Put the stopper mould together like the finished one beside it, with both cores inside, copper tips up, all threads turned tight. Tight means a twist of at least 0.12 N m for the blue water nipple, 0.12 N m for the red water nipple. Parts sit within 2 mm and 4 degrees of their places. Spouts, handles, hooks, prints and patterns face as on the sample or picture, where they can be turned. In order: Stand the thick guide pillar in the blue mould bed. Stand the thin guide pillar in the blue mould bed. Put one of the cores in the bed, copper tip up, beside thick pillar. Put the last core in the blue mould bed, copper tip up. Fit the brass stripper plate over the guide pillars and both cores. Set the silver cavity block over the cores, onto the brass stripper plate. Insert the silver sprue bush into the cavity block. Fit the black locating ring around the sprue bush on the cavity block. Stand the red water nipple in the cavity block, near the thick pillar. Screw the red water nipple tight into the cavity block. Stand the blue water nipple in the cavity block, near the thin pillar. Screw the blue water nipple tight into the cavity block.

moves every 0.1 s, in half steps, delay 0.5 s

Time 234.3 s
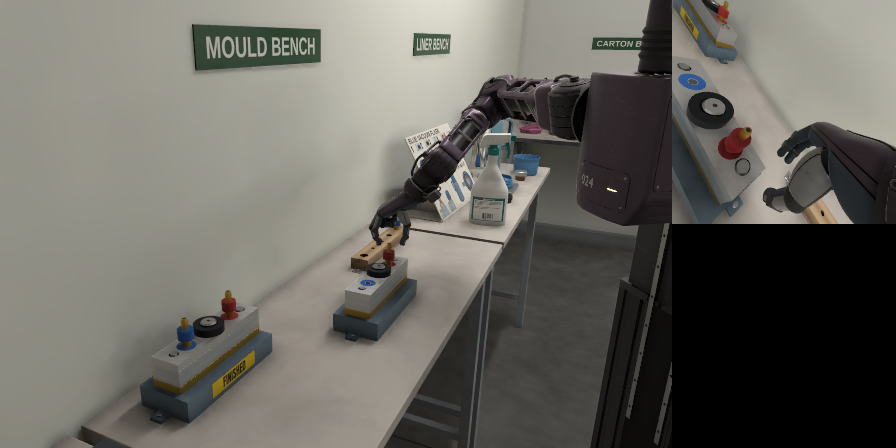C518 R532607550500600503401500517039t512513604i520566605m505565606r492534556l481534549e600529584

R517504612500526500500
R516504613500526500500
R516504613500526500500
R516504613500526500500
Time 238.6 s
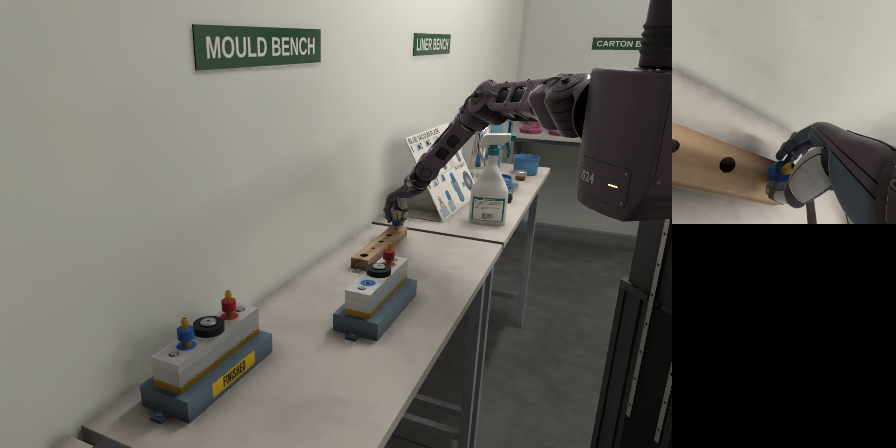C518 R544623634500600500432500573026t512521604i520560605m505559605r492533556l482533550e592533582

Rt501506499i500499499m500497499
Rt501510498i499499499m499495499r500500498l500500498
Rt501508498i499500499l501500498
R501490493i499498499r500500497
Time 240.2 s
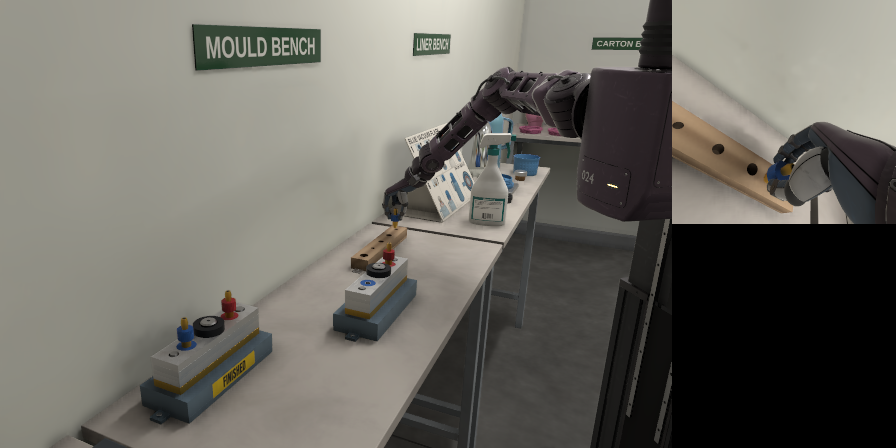C518 R541615621500600500415500552018t513523604i520553605m505555605r492533550l482533545e602524584

R485478421500458500500
R484478424500460500500
R484478424499460498500
R483478425499458498500r499501499
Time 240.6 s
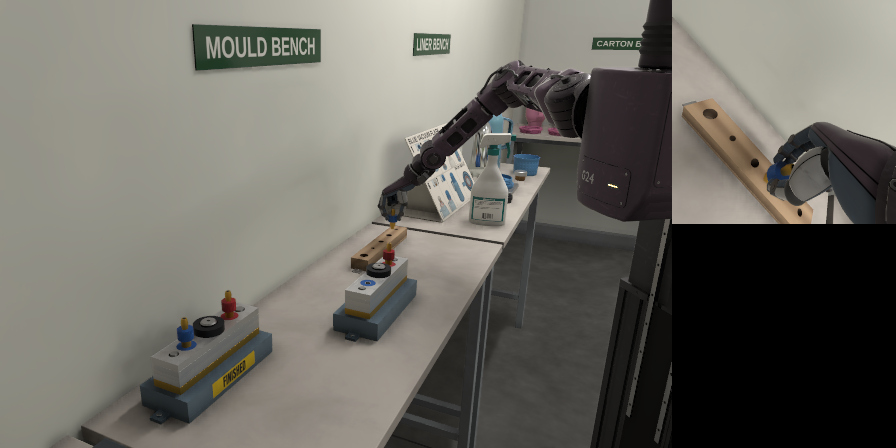C518 R538612609500600501405500530018t513523604i520552605m505555605r492534548l482534543e606522584

R483478425500458500500
R484480427500458500500
R485480426500460500500
R485480426500460500500
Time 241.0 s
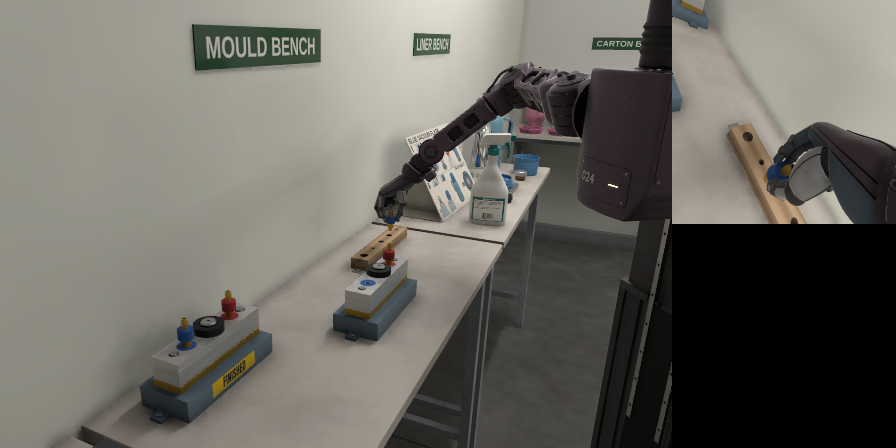C518 R536608594500600500400500502018t513523604i520552605m505555605r492535547l482535542e610523584

R484478427500460500500
R484478427499460498500
R483478425499458498500
R484480427498458501500
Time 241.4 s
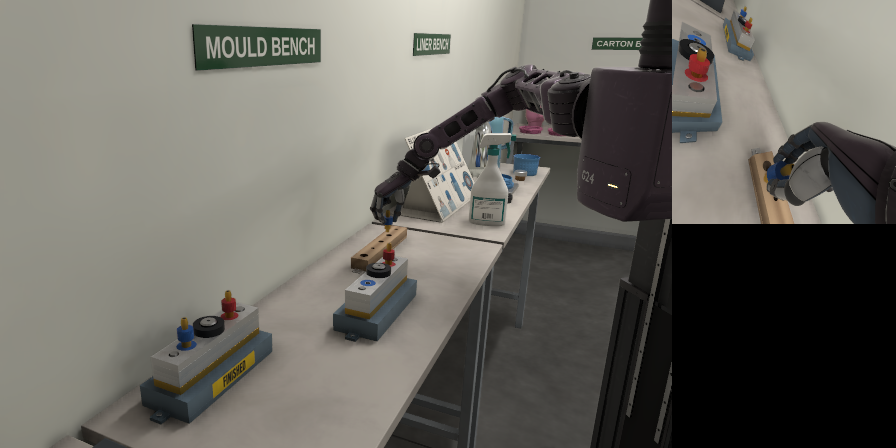C518 R532604578500600500405500470018t513523604i520552605m505555605r491536547l482535542e610525584

R486480427498458501500
R485480428500460500500
R485480428500460500500
R485480426500460500500
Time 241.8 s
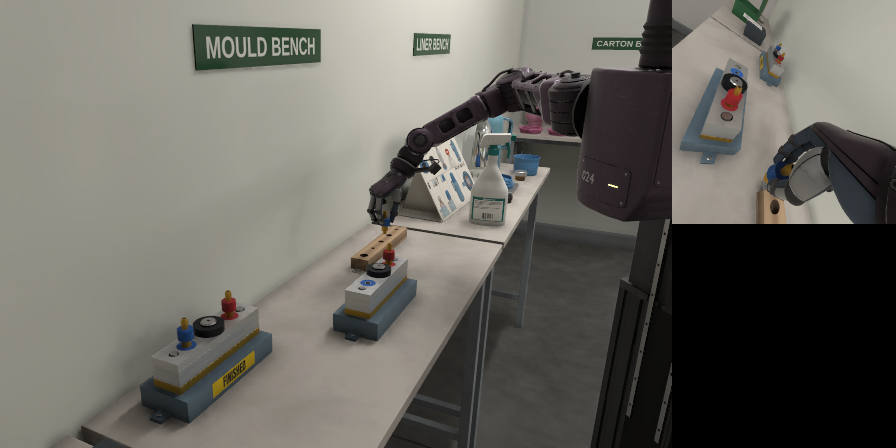C518 R530600566500600500415500448018t513523604i520552605m505555605r491536547l482535542e607525584

R485478426500458500500
R485478426500458500500
R484480427500460500500
R485480428500460500500
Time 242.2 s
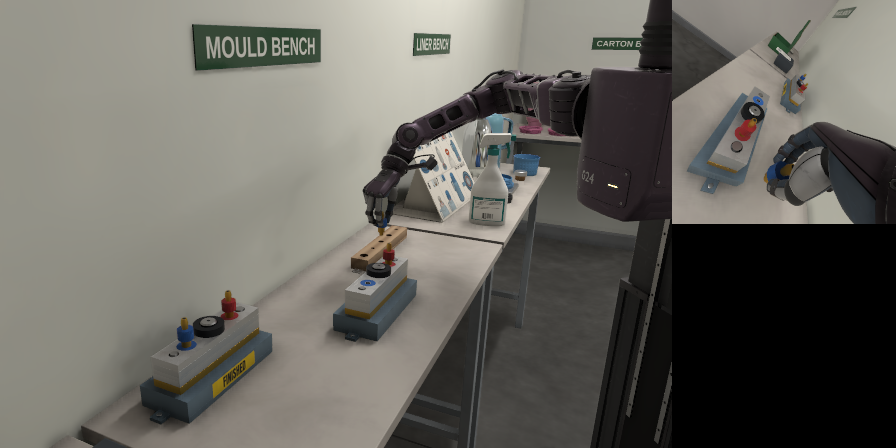C518 R527596552500600500433500426018t513523604i520552605m505555605r491536547l482535542e600527584

R485480428500460500500
R486484427499460498500
R485490426499460498500e432498469
R485504428500460500500
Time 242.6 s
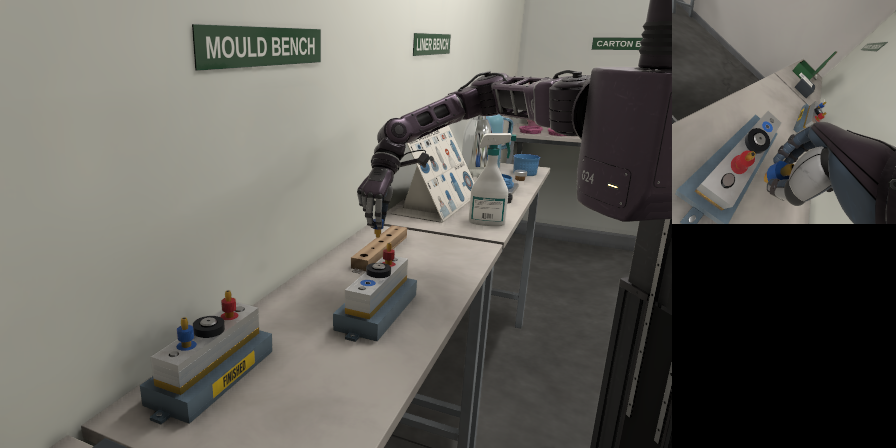C518 R524592538500600500457500410018t513523604i520552605m505555605r491536547l482535542e590528582

R485520428500458500500
R490542437500464500500
R493562451500474500500
R495566471501484502500t500513496r500501500
